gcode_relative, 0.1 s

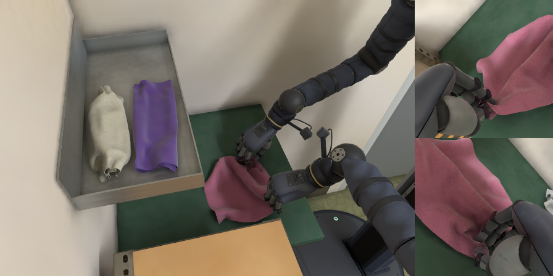R 410 -236 14, 4 1 -100, 98 18 4, 9, tips 16 41 120, 21 63 123, 4 67 124, -13 67 122, -28 69 109. L 423 -52 85, 5 -1 -100, -96 28 -5, 0, tips 16 -51 120, 24 -57 126, 4 -52 124, -12 -49 122, -27 -51 109. Camera 713 286 818, -18 -62 -76, -96 28 -1

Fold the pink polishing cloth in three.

T1 G91 G1 X-0.9 Y-0.4 Z-0.4 A0.0 B0.0 C0.0 S0.0
T1 M100 (index) 0.0 -1.6 -0.1
T1 M100 (middle) 0.0 -1.3 -0.2
T1 M100 (ring) 0.0 -1.4 0.0
T1 M100 (little) 0.0 -1.4 0.0
